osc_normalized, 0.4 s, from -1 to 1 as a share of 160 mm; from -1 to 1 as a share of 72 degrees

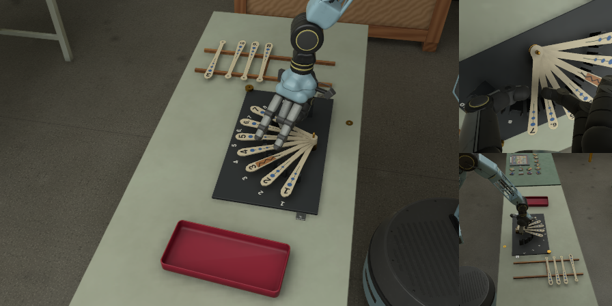R 624 -96 53, 9 11 -99, 68 72 14, 20, tips 0 -23 158, 30 123 159, 0 20 160, -30 125 157. Camera 855 937 1008, -3 -70 -71, -100 8 -4

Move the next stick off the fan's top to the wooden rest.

[0.004, 0.010, -0.043, 0.000, 0.000, 0.000, 0.84, 0.000, 0.032, 0.000, 0.000, 0.000, 0.000, 0.000, -0.026, 0.001, 0.000, 0.000, 0.000]
